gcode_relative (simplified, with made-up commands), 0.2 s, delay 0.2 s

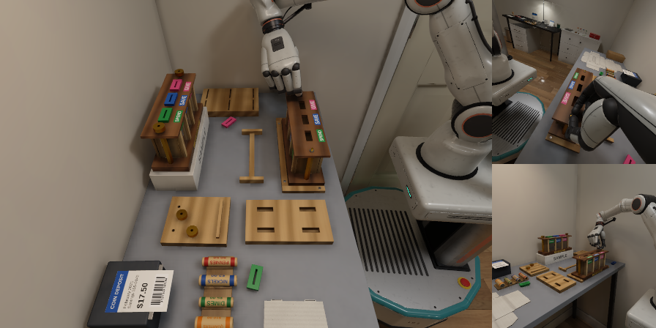R 530 -113 135, -34 1 -94, -5 100 3, 0, tips 24 53 154, 26 77 157, 10 63 96, -14 59 85, -30 57 78. Base. Camera 609 644 620, 9 -67 -73, -99 -10 -3

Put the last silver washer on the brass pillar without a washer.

G91 G1 X1.1 Y-0.1 Z-2.6
